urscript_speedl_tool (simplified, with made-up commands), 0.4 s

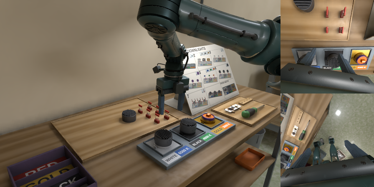R 714 135 836, 0 100 0, 100 0 -8, 110. L 119 351 739, 0 100 0, 90 0 43, 72. Base. Camera 447, 1 37 93, 100 -1 0

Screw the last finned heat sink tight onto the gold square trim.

right: speedl(in_tool([0.000, 0.000, 0.000, 0.00, 0.00, 0.00]), a=5)
right: rq_move(0)
left: speedl(in_tool([0.129, -0.089, 0.001, 0.00, -0.01, -2.01]), a=5)
left: rq_move(88)
set_base([0.000, 0.000, 0.000])
